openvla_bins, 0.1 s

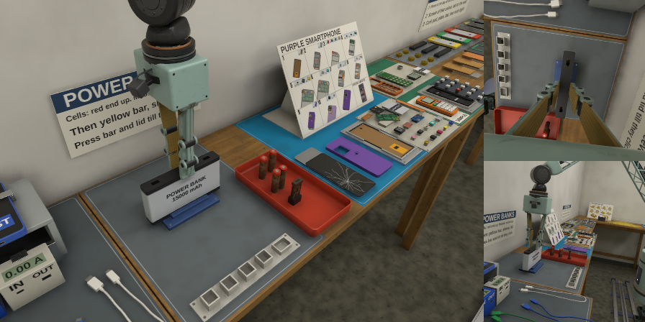R -130 5 753, -2 79 61, -66 -47 58, 27. Camera 597, 3 -79 -61

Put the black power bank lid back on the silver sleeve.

128 131 130 128 128 128 0
